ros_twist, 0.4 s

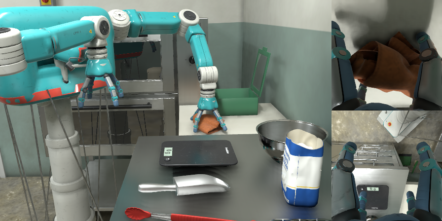R 290 15 220, 0 0 -100, 0 100 0, 126, tips 0 -73 123, 72 0 123, 0 72 123, -72 0 123. L 338 478 13, 0 -1 -100, 9 100 -1, 126, tips 0 71 123, 93 0 111, 0 -71 123, -94 0 110. Base. Camera 1098 -490 460, -69 66 -29, 70 71 -4

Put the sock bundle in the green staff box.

right_twist: {linear: {x: 0.000, y: 0.000, z: 0.000}, angular: {x: 0.00, y: 0.00, z: 0.00}}
right_gripper: {position: 0.126}
right_thumb: {thumb_x: 0.000, thumb_y: 0.000, thumb_z: 0.000}
right_index: {index_x: 0.000, index_y: 0.000, index_z: 0.000}
right_middle: {middle_x: 0.000, middle_y: 0.000, middle_z: 0.000}
right_ring: {ring_x: 0.000, ring_y: 0.000, ring_z: 0.000}
left_twist: {linear: {x: 0.000, y: 0.000, z: 0.000}, angular: {x: 0.00, y: 0.00, z: 0.00}}
left_gripper: {position: 0.061}
left_thumb: {thumb_x: 0.000, thumb_y: -0.095, thumb_z: 0.011}
left_index: {index_x: -0.022, index_y: 0.000, index_z: 0.018}
left_middle: {middle_x: 0.000, middle_y: 0.059, middle_z: 0.008}
left_ring: {ring_x: 0.044, ring_y: 0.000, ring_z: 0.025}
cmd_vel: {linear: {x: 0.000, y: 0.000}, angular: {z: 0.000}}
